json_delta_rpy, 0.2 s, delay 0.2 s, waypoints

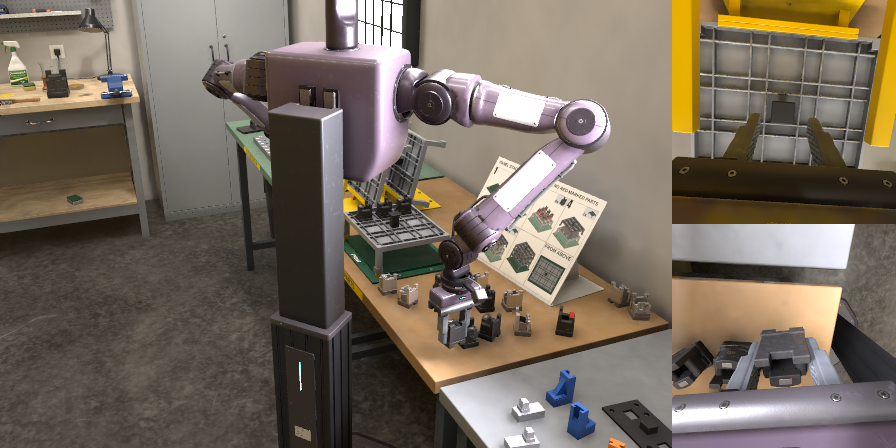R -32 -324 67, -1 0 -100, -84 54 1, 45. L 628 302 186, 66 -57 -49, 65 76 0, 50. Base. Camera -1256 -723 906, 79 45 -41, 49 -87 -2

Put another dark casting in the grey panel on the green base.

{"right": {"position": {"x": 125.3, "y": 1.4, "z": 30.0}, "rotation": {"roll": 0.0, "pitch": 0.1, "yaw": 19.2}, "grip": 0.29}, "left": {"position": {"x": -0.5, "y": 0.2, "z": 0.3}, "rotation": {"roll": 0.1, "pitch": 0.5, "yaw": 0.0}}, "base": {"forward": 0.0, "left": 0.6, "turn_left": 0.0}}
